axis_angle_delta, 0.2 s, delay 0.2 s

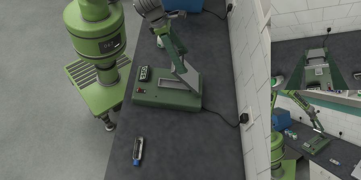R 633 123 252, 34 35 -87, 71 -70 -1, 92. Camera 1029 -373 926, -48 30 -83, 57 82 -4

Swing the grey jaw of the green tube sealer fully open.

position: 5.8 5.9 2.4; rotation: -0.79 0.62 -0.01 4.2; gripper: 8.2
